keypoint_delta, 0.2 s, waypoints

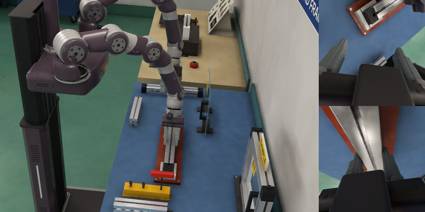R 117 1130 1412, -4 91 -42, 100 0 -9, 40. L 110 1014 1661, -6 85 -52, -67 -43 -61, 94. Base. Camera 1191, 3 55 83, 100 -6 0

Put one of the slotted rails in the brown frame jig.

R500504501510500498490500500 L500500500 B500500500
